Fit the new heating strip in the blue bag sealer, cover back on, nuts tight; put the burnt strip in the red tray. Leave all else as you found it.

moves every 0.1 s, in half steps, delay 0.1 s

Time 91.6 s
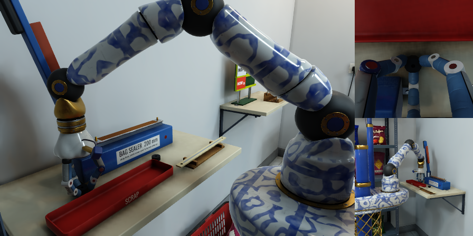C517 R435579378500600499407499464021t500480646i515509646m485508646e508480381

Rt500499500i501501500m499501500
Rt500499500i502501500m499501500
Rt500498500i502501500m499501500
Rt500494500i506503500m494503500
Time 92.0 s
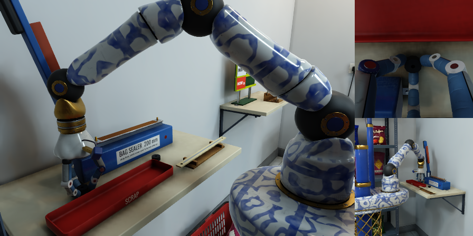C517 R435579378500600499407500464025t500478647i517510646m483510647e508480381

Rt500493500i507503501m493504500
Rt500496500
hold
R500496500i501501500
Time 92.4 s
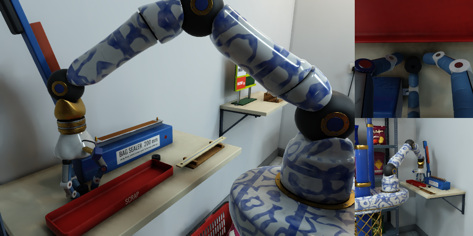C517 R435579378500600499407500464039t500472647i523513647m477513647e508480381

R500484500
R501468498
R505448489
R511436481500502500500
